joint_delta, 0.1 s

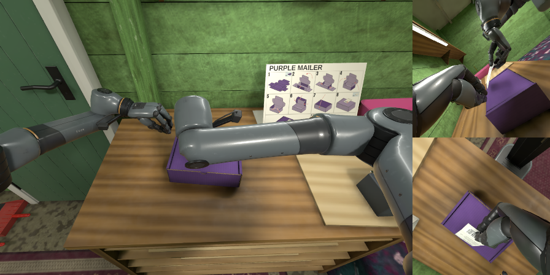R joints 76 41 -75 122 62 -95 -83, 522 -13 163, 84 -9 -53, -53 -5 -85, 0, tips 17 38 124, 24 50 125, 6 50 124, -14 43 57. L joints 63 56 -82 58 -9 74 69, 607 141 143, -4 -57 -82, 7 81 -58, 0, tips 16 -41 123, 24 -52 125, 6 -51 124, -13 -41 61. Torso joints 622. Base. Head 0 45. Camera 131 1 580, 71 0 -71, 0 -100 0

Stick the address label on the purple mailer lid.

R487494456518425509536501t503512496i500496499m500496498r500500500 L501476505533491444512500t500497499i500502500m500501500r500500500 B500500500
